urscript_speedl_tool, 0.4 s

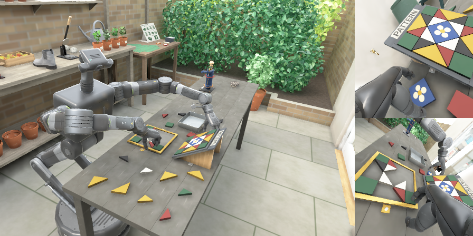R -87 769 1059, 6 100 5, 72 -7 69, 44, tips 15 17 124, 23 77 125, 6 76 125, -10 41 65, -22 39 59. L 259 784 1241, 0 100 0, -52 0 85, 86, tips 15 3 124, 24 -97 125, 6 -97 125, -10 -41 66, -21 -39 59. Base. Camera 823, 4 48 87, 100 -7 0

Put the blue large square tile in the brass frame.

speedl(in_tool([-0.067, -0.077, -0.005, 0.14, 0.02, -0.70]), a=5) # right
rq_move(138) # right
set_thumb([0.000, 0.000, 0.000]) # right
set_index([0.000, 0.000, 0.000]) # right
set_middle([0.000, 0.000, 0.000]) # right
set_ring([0.000, 0.000, 0.000]) # right
set_little([0.000, 0.000, 0.000]) # right
speedl(in_tool([0.000, -0.001, 0.000, 0.00, 0.00, 0.00]), a=5) # left
rq_move(27) # left
set_thumb([0.000, 0.000, 0.000]) # left
set_index([0.000, 0.000, 0.000]) # left
set_middle([0.000, 0.000, 0.000]) # left
set_ring([0.000, 0.000, 0.000]) # left
set_little([0.000, 0.000, 0.000]) # left
set_base([0.000, 0.000, 0.000])
